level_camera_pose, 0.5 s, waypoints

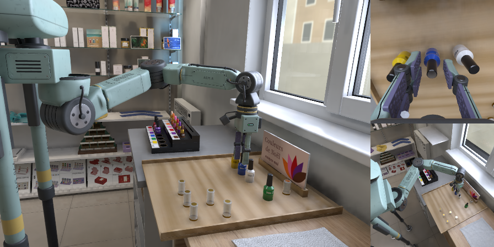R 199 331 845, 0 100 0, 12 0 -99, 35. Base. Camera 402, 1 25 97, 100 -2 0
R550583461500600500512500401035 B500500500

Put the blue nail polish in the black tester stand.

R550583461500600500512500401009
